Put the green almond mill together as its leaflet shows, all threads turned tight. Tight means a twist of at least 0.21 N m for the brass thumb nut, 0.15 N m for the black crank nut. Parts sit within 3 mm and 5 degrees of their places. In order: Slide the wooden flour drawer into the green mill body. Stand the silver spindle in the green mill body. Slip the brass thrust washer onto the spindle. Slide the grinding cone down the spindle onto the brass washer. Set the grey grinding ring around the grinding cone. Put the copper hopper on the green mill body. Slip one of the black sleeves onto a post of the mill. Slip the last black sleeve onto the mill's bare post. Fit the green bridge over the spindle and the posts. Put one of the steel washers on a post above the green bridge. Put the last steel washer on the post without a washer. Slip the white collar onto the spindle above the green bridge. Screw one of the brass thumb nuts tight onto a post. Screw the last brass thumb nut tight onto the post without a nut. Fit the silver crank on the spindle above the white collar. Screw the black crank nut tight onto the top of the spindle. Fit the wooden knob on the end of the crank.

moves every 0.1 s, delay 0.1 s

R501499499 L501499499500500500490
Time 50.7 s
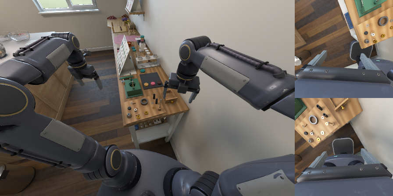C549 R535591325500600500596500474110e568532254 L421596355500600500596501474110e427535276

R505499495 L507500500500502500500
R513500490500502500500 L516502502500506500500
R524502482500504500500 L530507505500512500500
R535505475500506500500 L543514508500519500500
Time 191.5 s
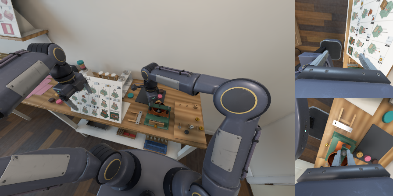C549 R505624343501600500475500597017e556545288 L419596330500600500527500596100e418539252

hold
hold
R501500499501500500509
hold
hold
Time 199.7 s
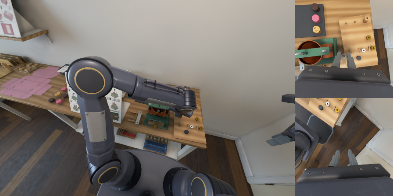C549 R616596276500600500591500542026e572537211 L545623328516594531589500454018e464538302

L475487516481503510500
L475500517483503509500
L482509512489502506500
L490513506495501503500
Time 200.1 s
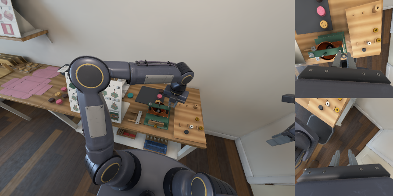C549 R616596276500600500591500542026e572537211 L535616335503600505586500450018e460542309

L496509501499500501500
hold
hold
hold
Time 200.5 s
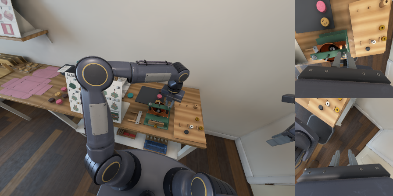C549 R616596276500600500591500542026e572537211 L533620337500600500586500449018e461544312

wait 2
L500503499499500501500
L500507499
L500508499499500501500
L499508499
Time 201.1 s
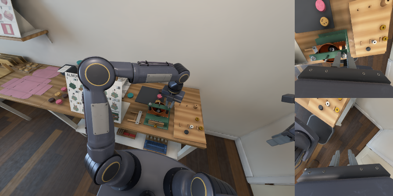C549 R616596276500600500591500542026e572537211 L533621337499600499586500449018e462544313

L499508499
L498508499
L499505499
hold
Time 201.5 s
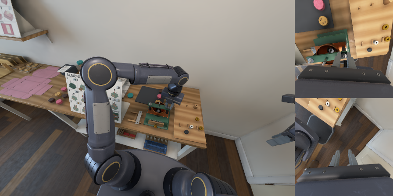C549 R616596276500600500591500542026e572537211 L533625337499600499586500449018e463545314

hold
hold
L498501499500500500508
hold
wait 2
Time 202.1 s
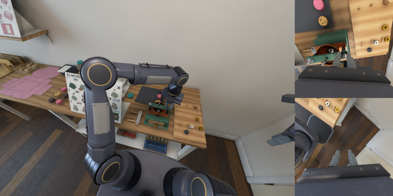C549 R616596276500600500591500542026e572537211 L533625337499600499586500449018e462545314

hold
hold
hold
hold
L500491498
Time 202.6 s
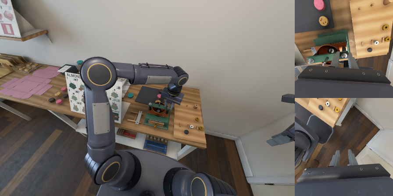C549 R616596276500600500591500542026e572537211 L533625337499600499586501449026e463545314

L501480498499500500507
L503469497500502499500
L506468496500505500500
L513478493500510500500
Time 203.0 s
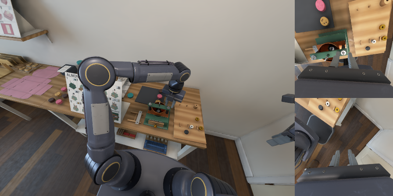C549 R616596276500600500591500542026e572537211 L534618336499600499586500448026e462544312

L520493491500515500500
L527510488500523500500e520511512
L532522486500530499500
L535531484500535499500
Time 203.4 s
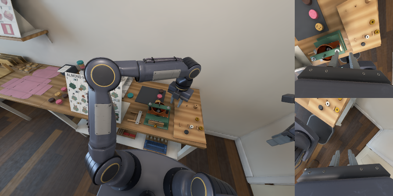C549 R616596276500600500591500542026e572537211 L542614333498600499573500431033e468546313

L535535484501538499500
L535537484501539499500
L535538484500538499500
L534537484500535499500
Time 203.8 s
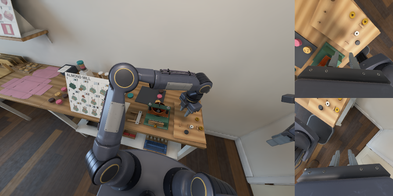C549 R616596276500600500591500542026e572537211 L556629326499600500528500404033e481554319

L532535485500531499500
L527532487500525499500
L521526490500517499500
L513520494500510499500
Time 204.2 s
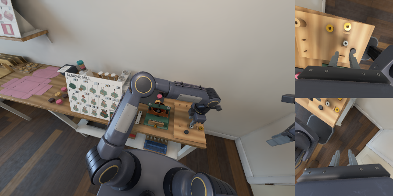C549 R616596276500600500591500542026e572537211 L570644320499600500483500401033e495565321

L507514496500505499500e509512503
L502507498
L499502499
hold
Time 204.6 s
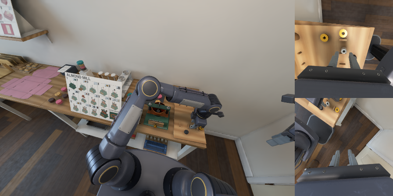C549 R616596276500600500591500542026e572537211 L574650318500600500473500404033e499570322

hold
hold
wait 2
L500508499
L500516500
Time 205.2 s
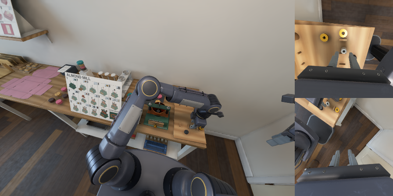C549 R616596276500600500591500542026e572537211 L574650318500600500474500404033e499569322

L499521500
L499519500
L499512499
L499504499
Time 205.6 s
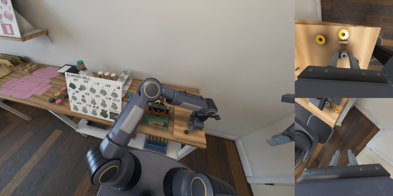C549 R616596276500600500591500542026e572537211 L574659318500600500473500404033e501573323

hold
L499499499500500500467
hold
hold
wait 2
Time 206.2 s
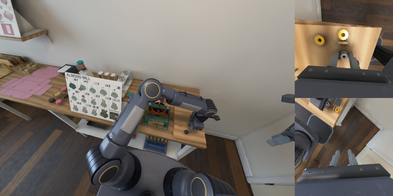C549 R616596276500600500591500542026e572537211 L574659318500600500474500404033e501573323

hold
hold
hold
L498489500
L496477500
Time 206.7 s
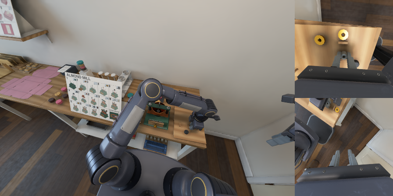C549 R616596276500600500591500542026e572537211 L574659318500600500474500404019e501573323

L491463502
L484457504
L475455508e472478502
L467460511
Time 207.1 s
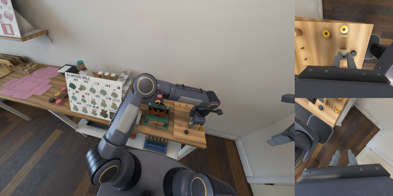C549 R616596276500600500591500542026e572537211 L571646320500600500474500404019e495566322

L461461514
L457460514
L456461514
L454462515
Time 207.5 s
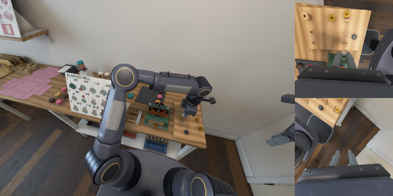C549 R616596276500600500591500542026e572537211 L554627326501600500473501404019e479557322

L453464516
L452468516e457487491
L451473516
L452480516
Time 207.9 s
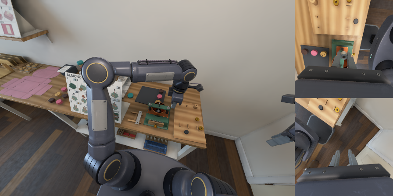C549 R616596276500600500591500542026e572537211 L537615333500600501473501404019e460549319

L459489513
L469498510
L481506506
L491510502
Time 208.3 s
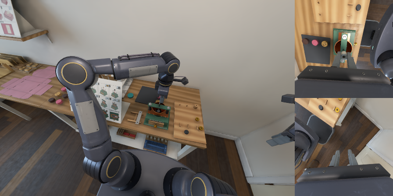C549 R616596276500600500591500542026e572537211 L520610339500600501474501404019e447546314

L497508500
hold
R499499499
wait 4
L499500498
hold
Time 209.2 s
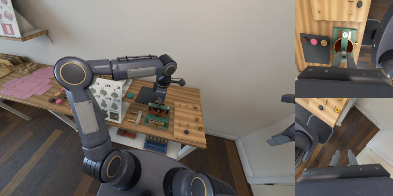C549 R616596276500600500591500542026e572537211 L519613340500600501473501404019e445546314

hold
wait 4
L500503500499500499500
L500506500
L499508500
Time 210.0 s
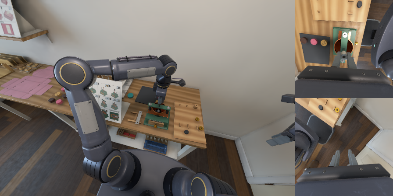C549 R616596276500600500591500542026e572537211 L519613340500600500473500404019e445546315

L499508499
L499508499
L499507499
L499504499
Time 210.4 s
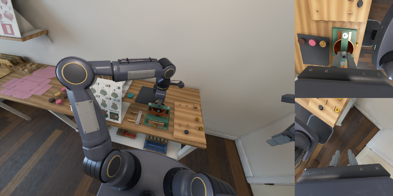C549 R616596276500600500591500542026e572537211 L519617340500600500473500404019e445547316

hold
hold
hold
L499506500501500500500
L499513500
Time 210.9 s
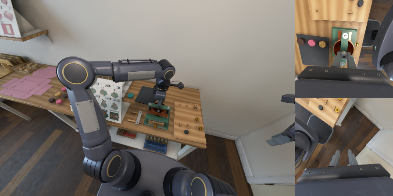C549 R616596276500600500591500542026e572537211 L519618340500600500473500404019e445547316

L499514500501500500500
L499511499
L499506499
hold
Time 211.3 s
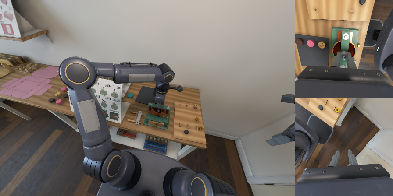C549 R616596276500600500591500542026e572537211 L519623340500600501473501404019e446548317

hold
L499500499500500500511
hold
hold
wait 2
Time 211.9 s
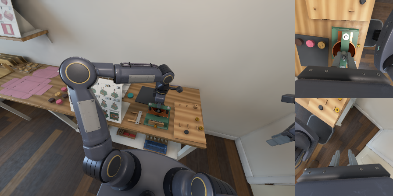C549 R616596276500600500591500542026e572537211 L519624340500600501473501404019e446548317

hold
hold
hold
L500488499
L500476500
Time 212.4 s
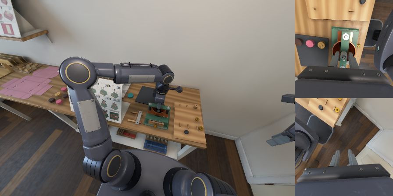C549 R616596276500600500591500542026e572537211 L519624340500600501473501404030e446548317

L501464499
L502460499500499500509e501496495
L507466499500496500500
L514480498500493500500
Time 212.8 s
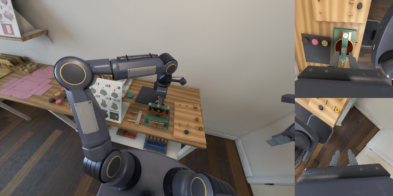C549 R616596276500600500591500542026e572537211 L520609340500600501475501403030e446546314

L524500497500487501500
L532514496500480501500
L542525496500472500500
L548531495501465500500
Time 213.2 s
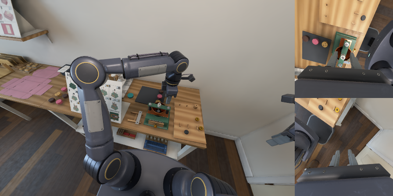C549 R616596276500600500591500542026e572537211 L529609339499600500492500400039e454547317

L550533495501461500500
L548532495501460500500
L547531495500460499500
L546531496500461499500e546521501
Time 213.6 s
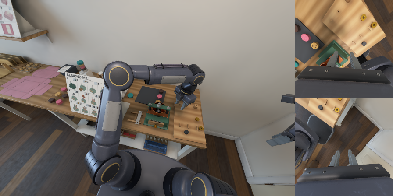C549 R616596276500600500591500542026e572537211 L551624337499600500550501413039e474552320

L548532496501460499500e549525499
L549532495501460500500
L548531495501463499500
L546531496501467499500
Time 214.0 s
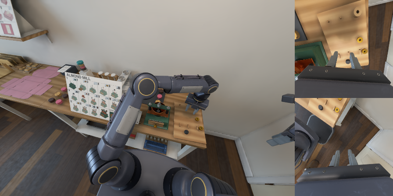C549 R616596276500600500591500542026e572537211 L572637334499600500589501454039e495562318

L539527496501474499500
L532524497501481499500
L521519498500488499500
L511513499500494499500
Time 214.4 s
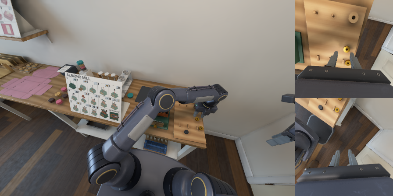C549 R616596276500600500591500542026e571537211 L588649333499600500599501487039e512575313

L503507500
hold
hold
hold
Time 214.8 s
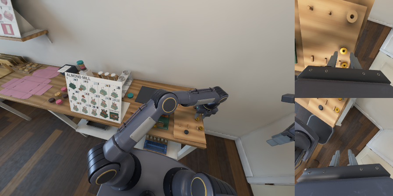C549 R616596276500600500591500542026e572537211 L589652333500600500600500491039e515579312

L499499499
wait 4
L499507500
L499514501
L498518501
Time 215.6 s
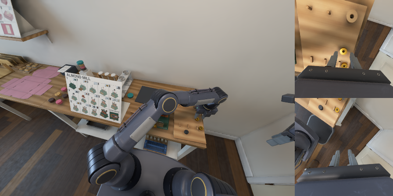C549 R616596276500600500591500542026e572537211 L590654333500600500600500490039e515579312

L498517500
L498511500
L499504499
hold
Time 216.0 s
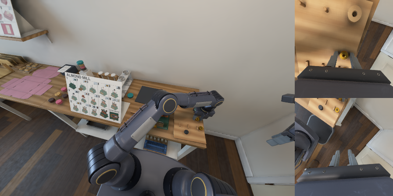C549 R616596276500600500591500542026e572537211 L589660333500600500600500490039e516582313

L499498499500500499461
L499499499
hold
hold
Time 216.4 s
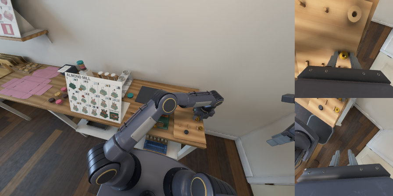C549 R616596276500600500591500542026e572537211 L589660333501600500600499490031e516581313

hold
hold
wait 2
L496488500
L492476500500498500500
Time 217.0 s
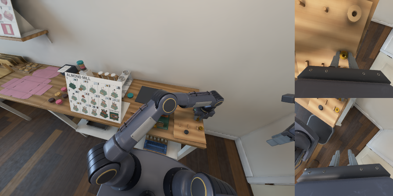C549 R616596276500600500591500542026e572537211 L589659333500600500600500490026e516581313

L480465502500492500500
L468459503500487500500
L457457504500481500500e460458505
L452459504500476501500
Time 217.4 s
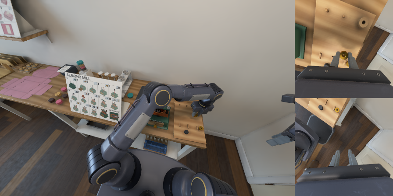C549 R616596276500600500591500542026e572537211 L580645334501600500600499503026e508570314

L449459505500472501500
L449460504500470500500
L448460504500468500500
L449462504499468500500
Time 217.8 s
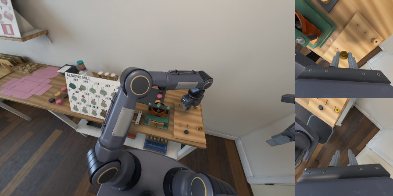C549 R616596276500600500591500542026e572537211 L560628337501600501590499543026e489553313

L447463505499465501500
L445466505499464501500
L442473505500463501500
L439479506500462500500
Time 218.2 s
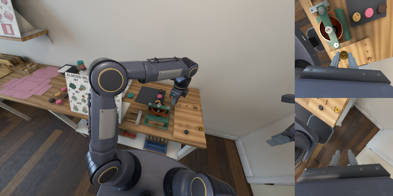C549 R616596276500600500591500542026e572537211 L538614339500600500559500581026e472542306

L438489506500464500500e457488481
L439498506500467500500
L448510504500475501500
L461517502500483501500
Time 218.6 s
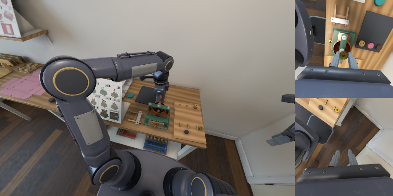C549 R616596276500600500591500542026e572537211 L513611343501600500513500599026e454536298

L476519502500491501500
L488516501500496500500
L496509500
hold
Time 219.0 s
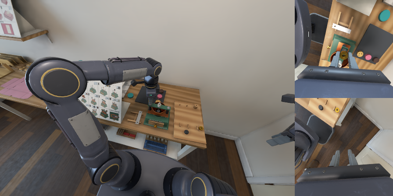C549 R616596276500600500591500542026e572537211 L505618344500600500501500600026e448535295

hold
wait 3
L499503499
L499506499500500499500
L499507499
